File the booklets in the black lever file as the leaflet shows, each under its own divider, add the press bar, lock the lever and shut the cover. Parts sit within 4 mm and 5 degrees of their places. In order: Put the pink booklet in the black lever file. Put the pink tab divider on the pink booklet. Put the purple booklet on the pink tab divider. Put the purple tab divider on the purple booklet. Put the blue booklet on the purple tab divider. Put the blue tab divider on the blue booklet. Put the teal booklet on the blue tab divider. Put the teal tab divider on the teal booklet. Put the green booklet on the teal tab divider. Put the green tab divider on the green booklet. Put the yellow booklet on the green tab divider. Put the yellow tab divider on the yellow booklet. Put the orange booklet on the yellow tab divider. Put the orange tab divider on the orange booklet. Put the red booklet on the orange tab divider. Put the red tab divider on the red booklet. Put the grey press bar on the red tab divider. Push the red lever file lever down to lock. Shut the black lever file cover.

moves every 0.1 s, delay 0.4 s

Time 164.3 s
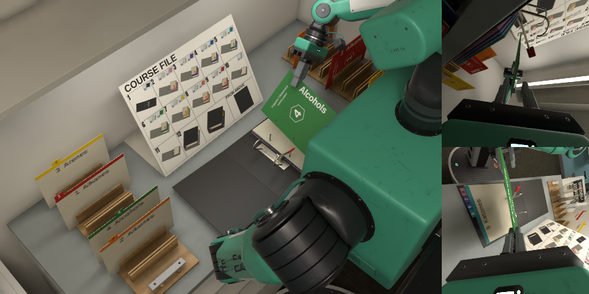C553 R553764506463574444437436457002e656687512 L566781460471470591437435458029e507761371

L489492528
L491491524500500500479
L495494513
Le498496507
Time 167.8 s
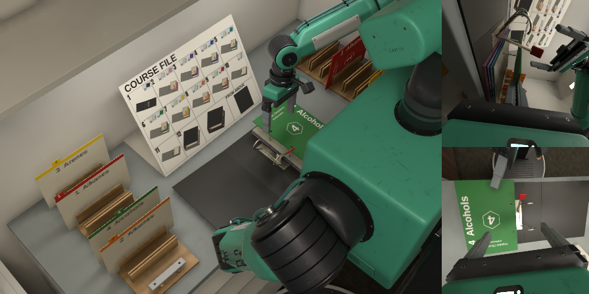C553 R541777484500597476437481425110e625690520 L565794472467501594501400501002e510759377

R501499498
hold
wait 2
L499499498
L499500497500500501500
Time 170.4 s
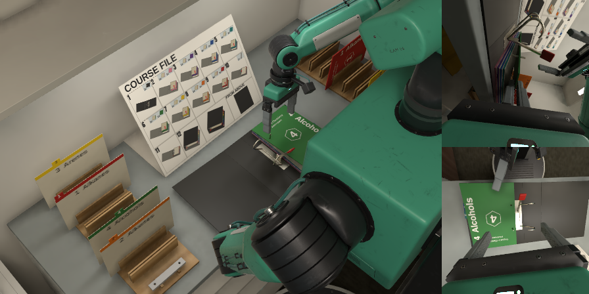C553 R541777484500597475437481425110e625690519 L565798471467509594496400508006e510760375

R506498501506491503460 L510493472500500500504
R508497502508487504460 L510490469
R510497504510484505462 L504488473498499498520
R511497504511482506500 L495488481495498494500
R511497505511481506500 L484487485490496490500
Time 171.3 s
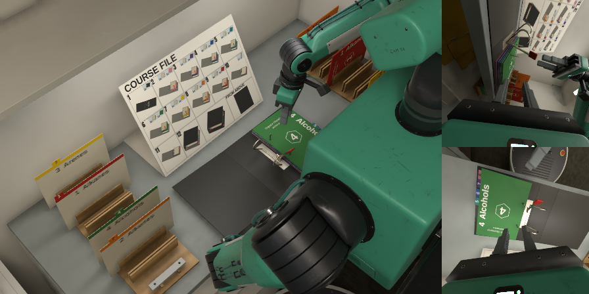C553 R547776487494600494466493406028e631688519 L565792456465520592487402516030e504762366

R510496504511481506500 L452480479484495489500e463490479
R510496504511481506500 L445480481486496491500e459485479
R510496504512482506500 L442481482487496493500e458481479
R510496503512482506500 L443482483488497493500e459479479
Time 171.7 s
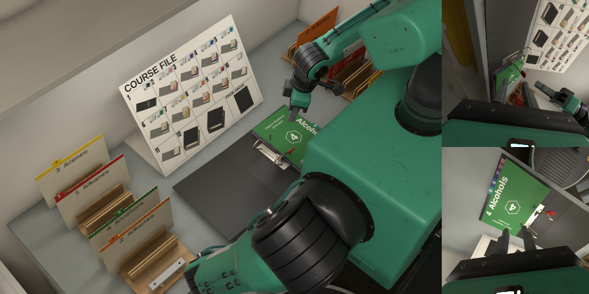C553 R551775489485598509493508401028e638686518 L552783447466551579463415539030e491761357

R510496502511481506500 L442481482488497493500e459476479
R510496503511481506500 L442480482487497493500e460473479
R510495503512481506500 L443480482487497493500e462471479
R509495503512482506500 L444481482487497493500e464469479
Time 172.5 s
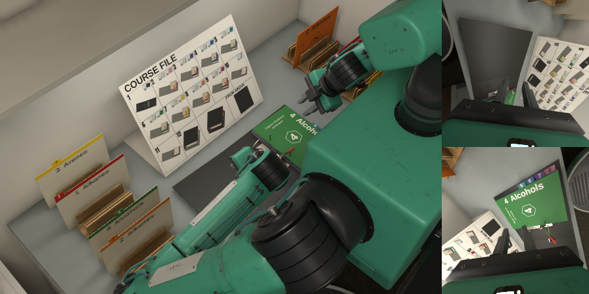C553 R559772493459588525540542419028e658683512 L504767433475583550443446562030e457742339

R510495501512482506500 L441494481479496495500
R510496501511483506500 L441498481476496495500
R508496501509484506500 L446502482476497496500
R506496501507487505500 L457503485479498497500e490482511
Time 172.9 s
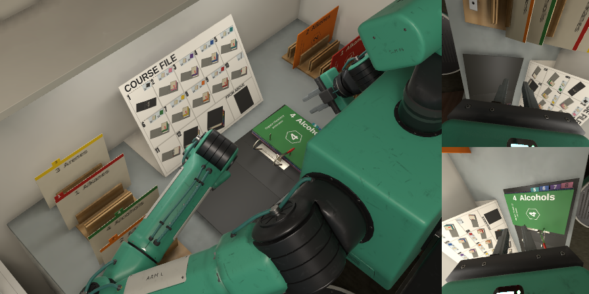C553 R563770494446580526554556437028e668681507 L483761427481592533436462567030e448731332

R506497500506491503500 L468503489484498499500e489480512
R504498499504494502500 L481501493491499500500e491483509
L492500496496500500500
hold
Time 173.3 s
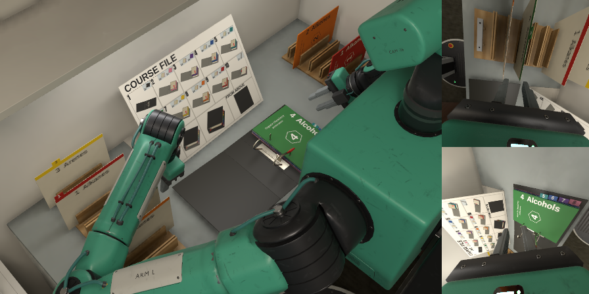C553 R567769495433571522562570463028e679678500 L457761419487599497431494572030e440718332

hold
L500499499
L500504499
L499513499501499501500
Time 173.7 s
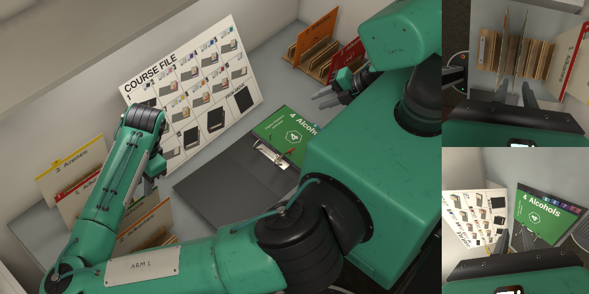C553 R568769495431569521562572469028e680677498 L452761417488599488431500572030e438714334

R500499499 L498521497
L497525496
L497524495500500500487
L498521496
L498514496500500500470
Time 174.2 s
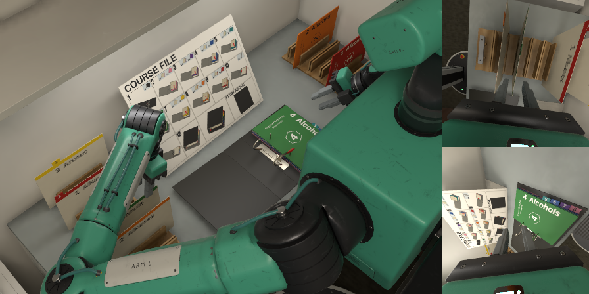C553 R568769495431569521562572469028e680677498 L452763418487598488430500572030e438715334

L500506498
hold
hold
hold
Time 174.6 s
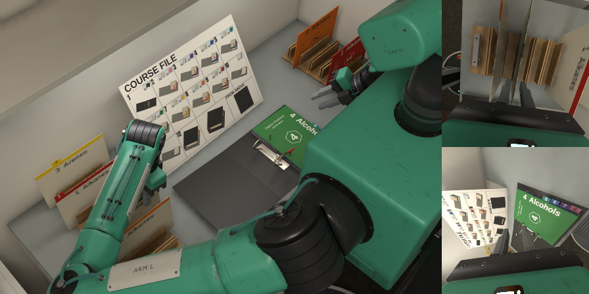C553 R568769495431569521562572469028e680677498 L451775416487598488430500571007e440718332

hold
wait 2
L500492499501500501500
L500477498
R500498497503499500500 L501460497502500502500
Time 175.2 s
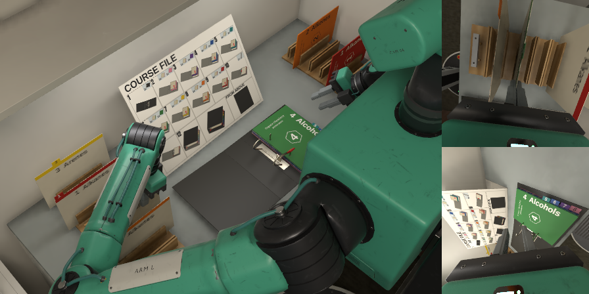C553 R568769495431569521562572469028e680677499 L451775416487598488430500572000e440718332

R500498494508497500500 L502446496503500503500e490478498
R500497489514494500500 L504439495505500505500e485465497
R500497485519491500500 L506437493507500507500e482454494
R500496483523490501500 L511441494507501507500e484452498
R499495482524490501500 L519445500506503506500e486451508
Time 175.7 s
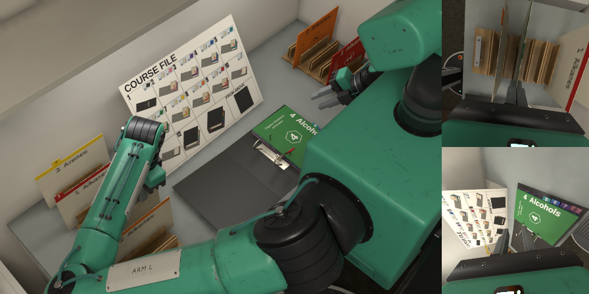C553 R567769495431569521562572470028e680677499 L451767416486598489430499572000e439716331

R499494481525489501500 L530457513502507502500e490456529
R499494482525489501500 L540475528497511498500e495463551
R499495483525489501500 L546490537494514496500e501470563
R499495482525489501500e491519503 L549497539494516496500e507480565
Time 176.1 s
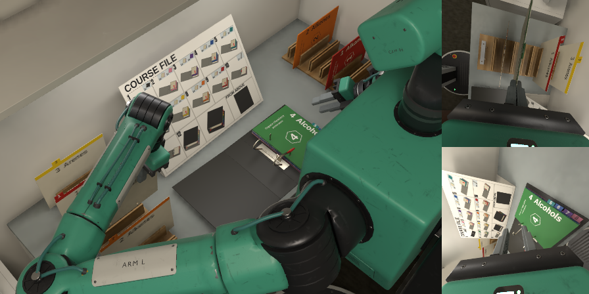C553 R567767489427561532564577502028e677681501 L455739414477597499432485572000e431694331

R499494481525489501500e494520500 L550502535495518497500e513494561
R499494478525489501500 L553506531496521498500
R499494478525489501500 L552510528497522498500
R499495479525489501500 L552514527498523499500
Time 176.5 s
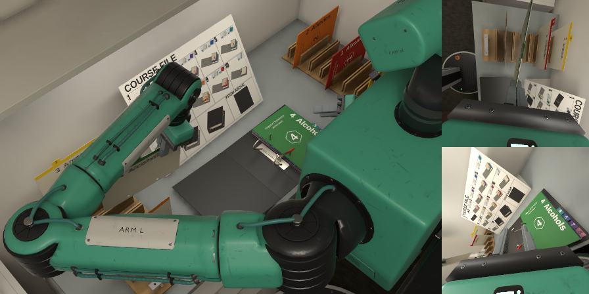C553 R566765482422549538561571535028e673685503 L469730424478598499443488581000e430683348

R498494480525489501500e495516499 L552516527499524499500
R498494479525489501500e497516497 L553516527499525499500
R499495478525489501500e495514499 L553515526499524500500
R499495478525489501500 L553515526499524500500
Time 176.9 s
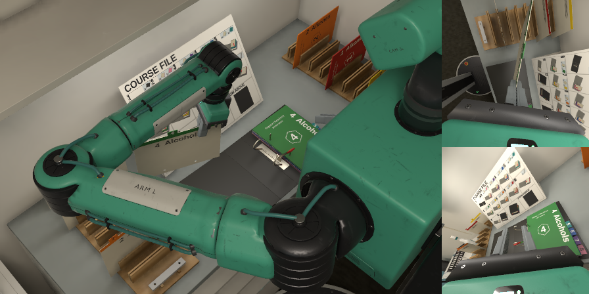C553 R566763473414532540551549570028e668695504 L493733440481598498472496596000e440683378

R496495481522490501500 L552517527499521499500
R492497486517492501500 L548518530499516499500
R486499492511494501500 L539516528500509500500
R480500499505497500500 L529513523
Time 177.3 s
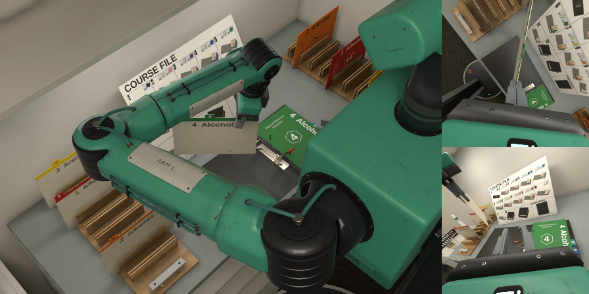C553 R565761465408517535538520590028e666701503 L516740452482598503507499600000e454687398

R481500502 L517508515
R489500501 L506503506501500499500
R497499499
hold
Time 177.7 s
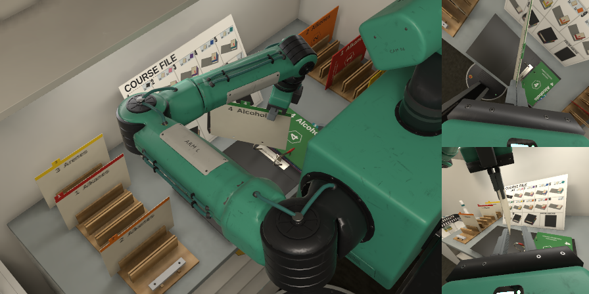C553 R561760460405509528528499596028e662705504 L535748464483598504527501596000e469691411

hold
hold
hold
R500500499
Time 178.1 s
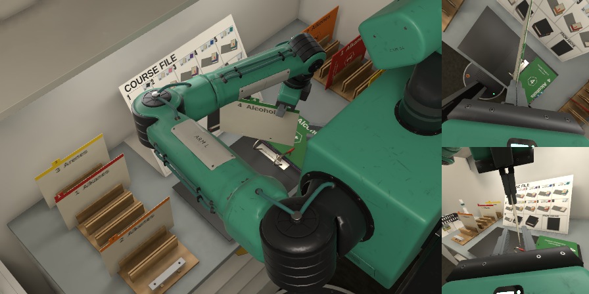C553 R557761461405510528528499596028e661706505 L538750467483598505527500596000e471691412

hold
R501500498
hold
hold
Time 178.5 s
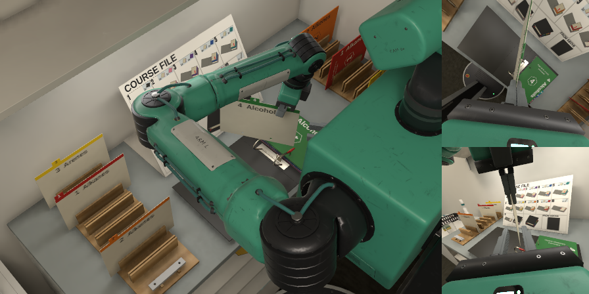C553 R557761462405510528528499596028e661705505 L538750467483598505527500596000e471691412

R490499502
R480500505
R474501506501499500500e481505507
R474501506501500500490
R477501506500500500500
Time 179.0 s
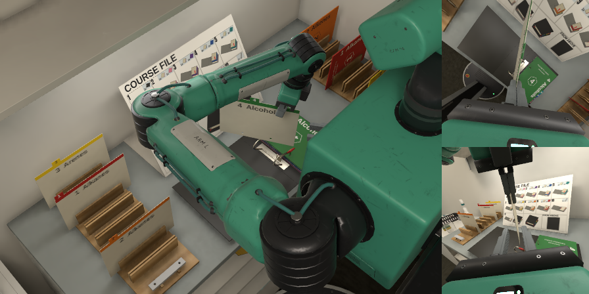C553 R557761462405510528528499596028e660706505 L538750467483598505527500596000e470691412

R482501504500500500472
R490500501
hold
hold
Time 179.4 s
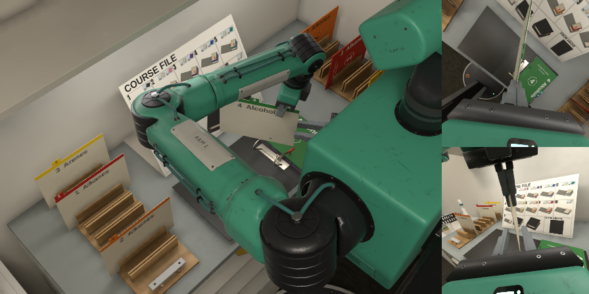C553 R548761464404509528528498596028e654708507 L537750467483598505527500596000e470691412

hold
hold
hold
R498499499
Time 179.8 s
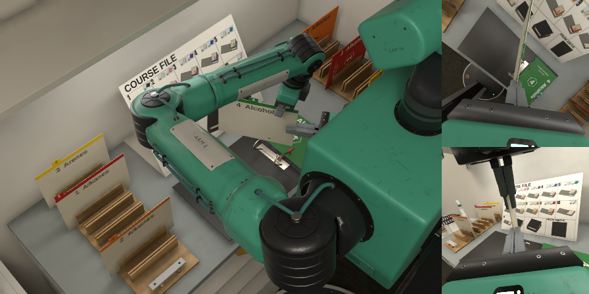C553 R543762466404509528528499596000e651709507 L537750467483598505527500596000e470691412

L503499498500500499530
hold
R498499499
hold
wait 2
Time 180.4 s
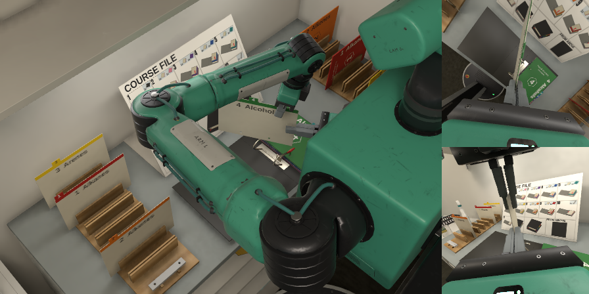C553 R543762466404509528528499596000e651710507 L538750467483598505527500596026e471691412

L500497498500500500540
L500485498500500500540
R501499499499500500500 L500473499500500500540
R507501502495502502500 L500469499500500500540e500481504
R514503506491504505500 L500474498500500500540
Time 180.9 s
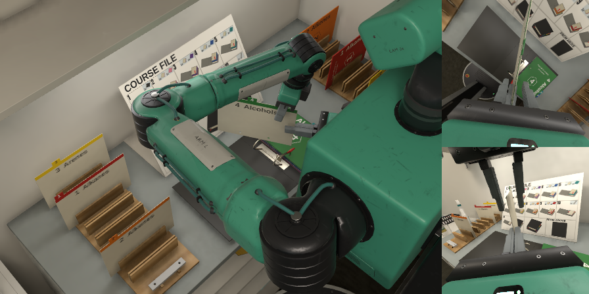C553 R543762466404509528528499596000e651709507 L538750467483598505527500596030e471691412

R522504509486506507500 L500484498
R528505513481508508500
R531506515479509509500
R532507516478509510500e515491496 L500500499500501500500
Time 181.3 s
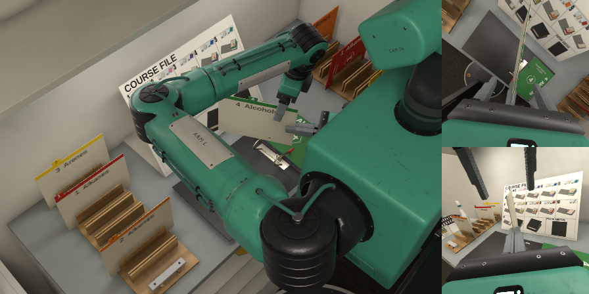C553 R545762467405509529530504595000e653709507 L537740467483598505527500596102e470685413

R532508515477509511500 L502505501500503500500
R530509514477509511500 L504512504500505499500
R525512510478509511500 L506519506501507498500
R517515505479509512500 L507523507501510498500
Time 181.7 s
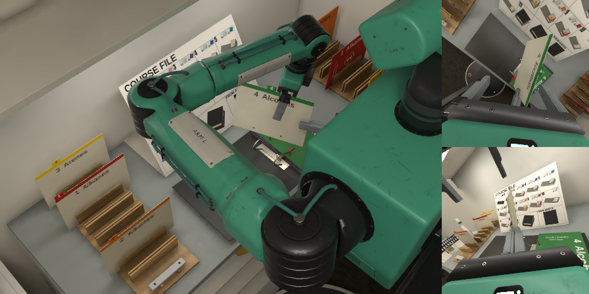C553 R555765472407507537537529588000e660707505 L538737467484599505527500596110e470684413

R510519499479509514500 L508528509501512497500
R505521496480509515500 L509531510502513496500
R503522495481509515500 L510532510502513496500
R503523494481509515500e484528493 L511532510502512497500
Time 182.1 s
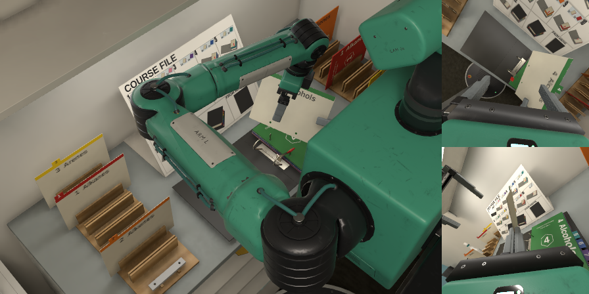C553 R568770479412505547539565565000e664706502 L539743469486599507535499594110e471688414

R504523494480509515500e485527492 L511532510501509498500
R503522495480509515500e487525490 L510531509501507498500
R501522494482506515500 L509527508
R498520494484504514500 L507524506
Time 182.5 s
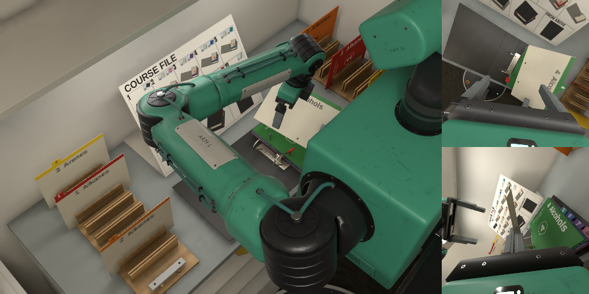C553 R571779478418501557528588538000e659718499 L543757474492599510552495585110e474695414

R497515495488502511500 L505519504
R498510495491501508500 L504513502
R499505497 L502506501
hold
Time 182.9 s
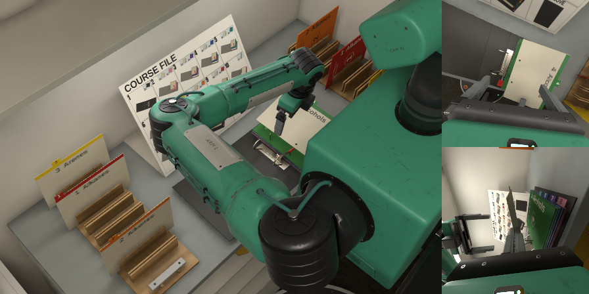C553 R572788476424501565512598513000e655726496 L547768478495599511559494581110e478700415

hold
hold
hold
hold
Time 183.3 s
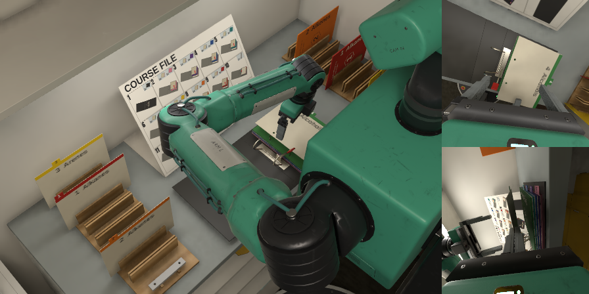C553 R571793475425500566499600499000e653731493 L549775480495599512558493581110e482704415

R499498498
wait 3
R496500500
R493500501501500500500
R494501501500500499500
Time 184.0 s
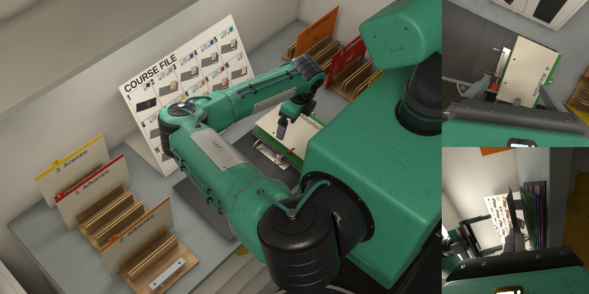C553 R570793475425500566499600499000e653731493 L549775480495599512558493581110e482704415

R498501500498500498500
R500501499497500497500
R500502498496500496500
R500502498497500497500
hold
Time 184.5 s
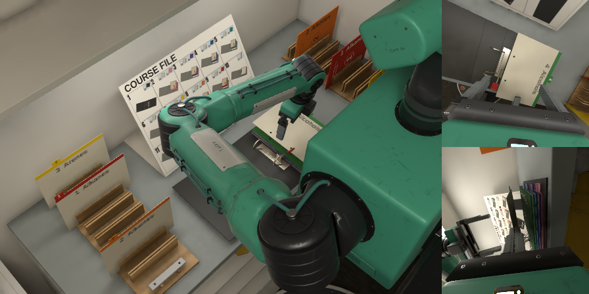C553 R568793475425500566500600500000e652731493 L549775480495599512558493581110e482704415

hold
R500503500
R500506500500500499514e495502501
R500504499500500499507
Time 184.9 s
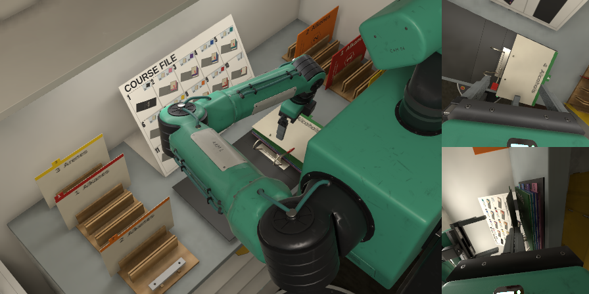C553 R568794475425507566505600494000e653730494 L549775480495599512558493581110e482704415

hold
hold
R502499497 L500499498501500500460
R510497490 L499499495502498499460
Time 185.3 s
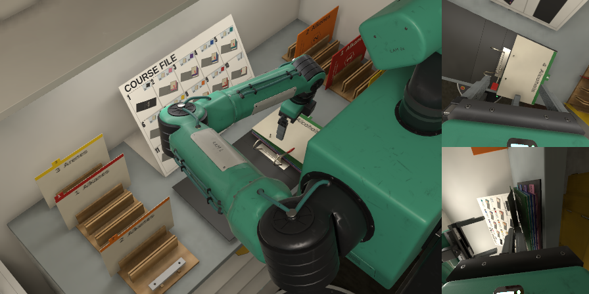C553 R568796476425508566506600494012e652731494 L549775480495599512558493581110e482704415

R518495483500500500505 L497499492504496499460
R523491479 L495498488506493498460
R522489480500499500524 L494498486508491497462
R515489491497498497500 L492498484510489497500
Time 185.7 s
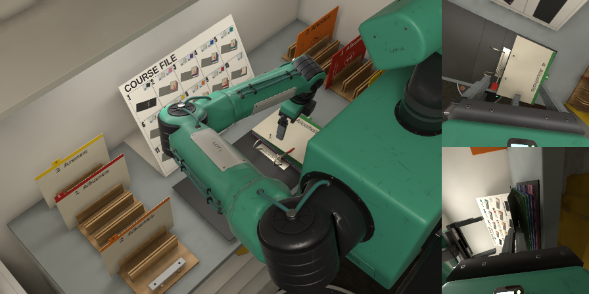C553 R569796475425508566505600494004e653731493 L549775480495599513558493581095e481704415

R507489504493496492500e512473514 L491498483511487497500
R504486514488494487500e518455520 L490497482511487496500
R505483518485493484500e526440521 L490497481511487496500
R506480521483494483500 L490497481511487496500
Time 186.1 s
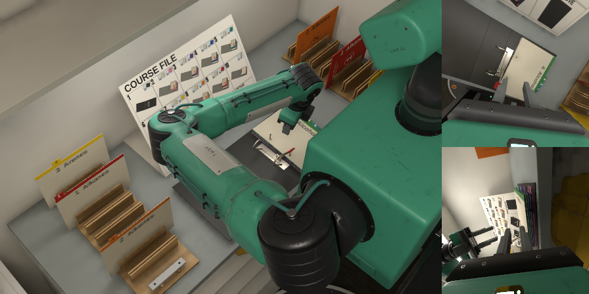C553 R577793468425508566506600494029e657730492 L547774476496598520550485585028e476706411

R505478525482495482500 L491497481511487497500
R503477531481498482500 L491497481511487497500e487512479
R501476535480501483500 L491497482511487496500e489512479
R500478531483502487500 L491498485509489497500
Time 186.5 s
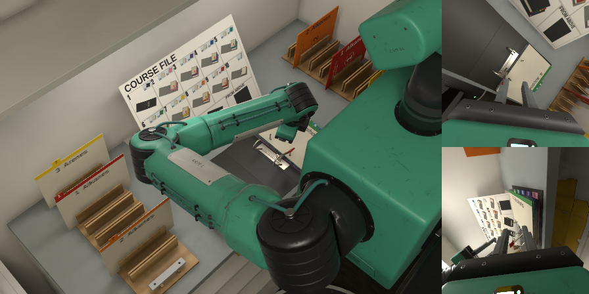C553 R580788473424531557523595479030e665713499 L543774469496594535532468589028e467710402

R500481526486502489500 L492498487508491498500
R501484522487501490500 L494498488507492498500
R501485522488502490500 L495498488507492498500
R502485522489502490500 L494497488507492498500
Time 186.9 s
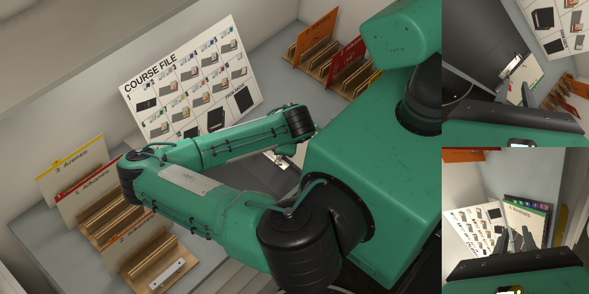C553 R581778488436566540548574453030e681680498 L538773461493587549511451587028e460716391

R503485522489502490500 L494497489506493498500
R504484522489502489500 L493497489507492498500
R513485526489503484500 L492498485508490497500
R525484530490503478500 L490497482510488496500
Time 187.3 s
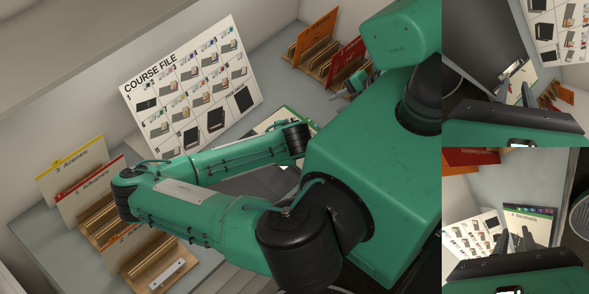C553 R582771498448581528556557440030e686673493 L535772457489581557499443582028e459721384

R539487526495502475500 L490496481511488497500
R549491521500501473500 L490496481511488497500
R553495518503501473500 L491497483510489497500e500512482
R550497516504501476500 L492498486508490498500
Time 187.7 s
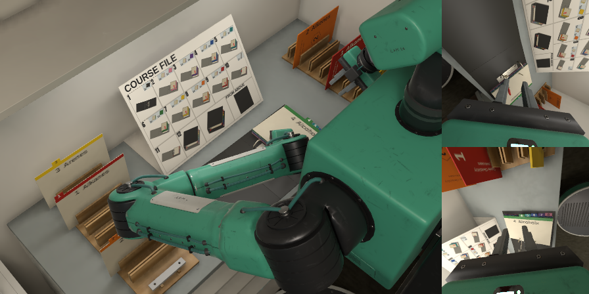C553 R586765509466593515563535430030e687671493 L532771451484576564486435574028e457726376

R541498513504501480500 L494498490506493498500
R529498508503501486500 L496498492504495499500
R516499503502500492500
L499499497501499500500
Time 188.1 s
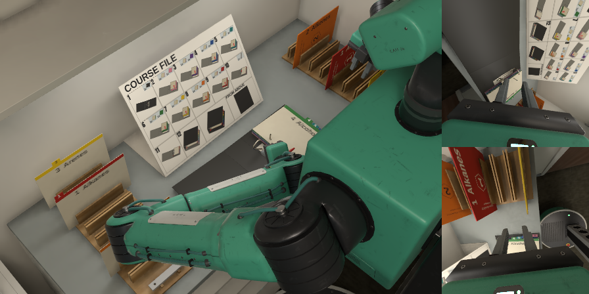C553 R605761518501599515570510429030e688670491 L528770445476566571472425560028e457732368

hold
hold
hold
hold
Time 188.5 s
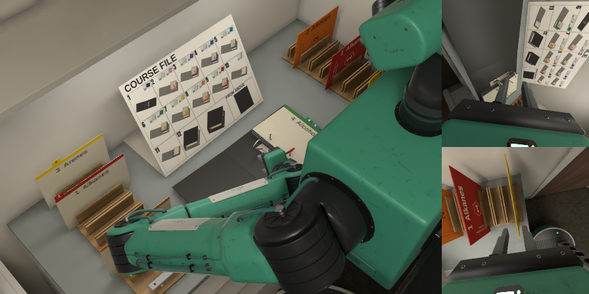C553 R615761522517597518570500429030e688670491 L527770442473563572467423555028e457734366

R502509501501500500500
R504519503
R505525503
R504525503500500500489
R504523502
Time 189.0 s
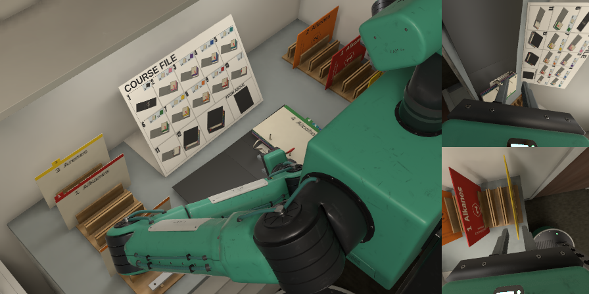C553 R616761522518597518570500429030e688670491 L526770442472563572467423555028e457734365

R503518501501500500472
R502509500
R501503499
hold
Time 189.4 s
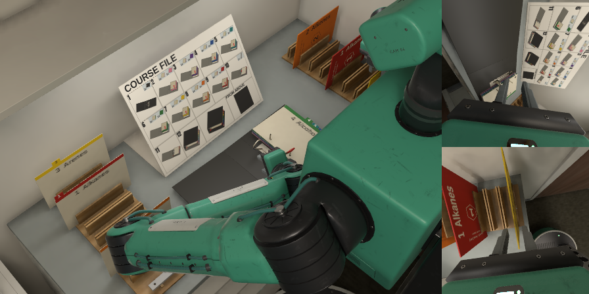C553 R618772524518597518570500428019e685673494 L526770442472563572467423555028e457734365

hold
hold
hold
hold
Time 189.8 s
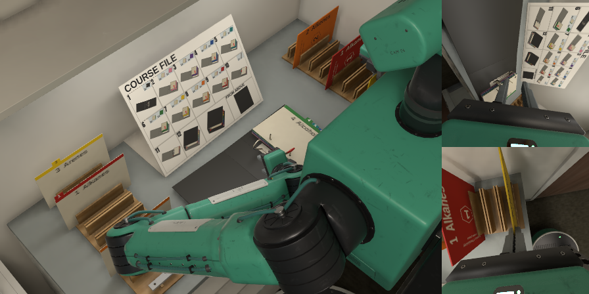C553 R618775524519596519570500428002e685673495 L526769442472563573467423555028e457733365

R500501499
R501487499501500501500
R501468499
R501448497502500501500
R501438496502499502500e521486478
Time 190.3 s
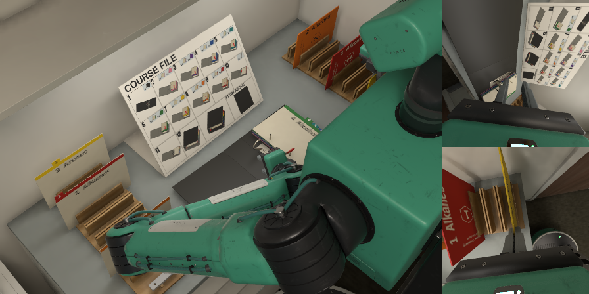C553 R618775524519596518570500428002e685673495 L526770442472563572467423555028e457734365

R501434496502500502500e519490477
R497435496502502501500e513495484
R483448490501508500500
R466461484500515500500 L500500500
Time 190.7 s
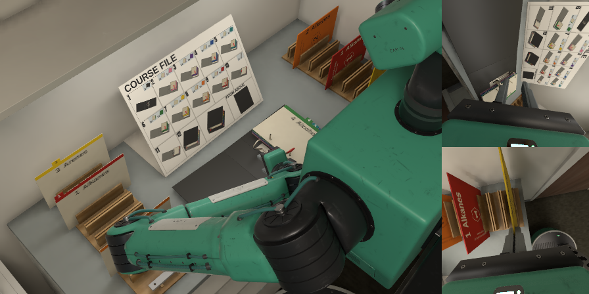C553 R619760524518596520570502428002e689669490 L526770442472563572467423555028e457734365

R451478479498522499500
R445489476497525498500
R447495478495526498500
R455498482493526499500e451515534 L502499498501500500500
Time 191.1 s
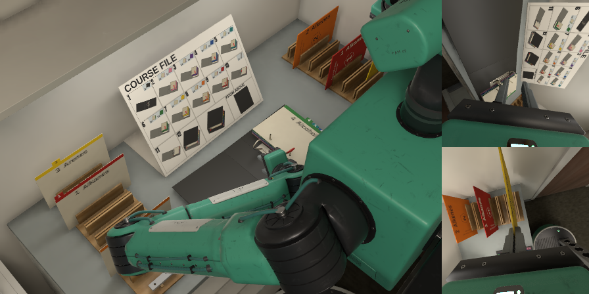C553 R614736521517596520564505423002e694666484 L527769442472563572467423555028e457734365

R464500487490526500500e461509524 L509501500506500498500
R471502491488525500500 L516504503511499496500
R475503495487524500500 L524507506517498495500
R474503497486524500500 L530508508523498493500
